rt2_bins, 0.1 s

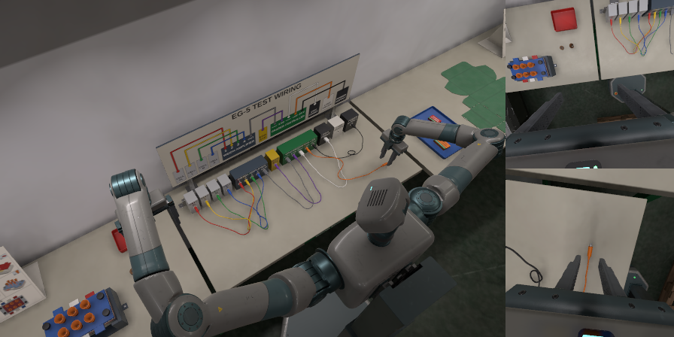R 436 -576 59, 0 0 -100, -100 3 0, 42. L 428 550 543, 0 0 -100, 0 -100 0, 128. Base. Camera -134 508 1513, 50 -28 -82, -53 -85 -4

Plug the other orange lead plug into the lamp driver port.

0 128 125 121 128 128 128 204 128 128 128 128 128 128 0 128 128 128
